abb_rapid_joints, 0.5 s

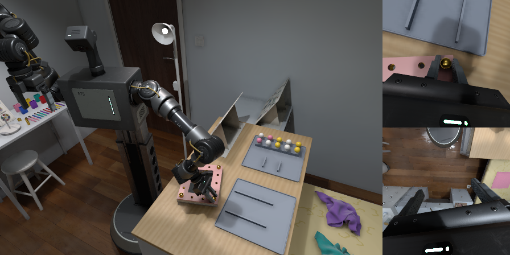R joints 163 4 -121 98 -52 69 -172, 383 -52 672, 0 0 -100, 0 100 0, 110. L joints 59 55 -139 115 -73 -71 72, 204 565 50, 16 63 -76, 97 -25 0, 27. Torso joints 845. Base. Camera 1013 684 1100, -78 -20 -59, -21 98 -6
T_ROB_R: MoveAbsJ [163.4,4.3,-120.7,98.1,-52.4,69.1,-172.5], vmax, fine, tool0;
T_ROB_R: g_MoveTo 110.0;
T_ROB_L: MoveAbsJ [58.6,55.0,-139.2,114.6,-73.1,-70.9,72.3], vmax, fine, tool0;
T_ROB_L: g_MoveTo 27.3;
Set_torso [845.4];
Set_base [0.0,0.0,0.0];

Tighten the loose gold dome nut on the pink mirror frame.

T_ROB_R: MoveAbsJ [163.4,4.2,-120.8,97.9,-52.4,69.2,-172.6], vmax, fine, tool0;
T_ROB_L: MoveAbsJ [58.9,55.0,-139.4,114.5,-71.9,-70.6,71.1], vmax, fine, tool0;
T_ROB_L: g_MoveTo 32.5;
Set_base [-0.1,0.1,0.0];
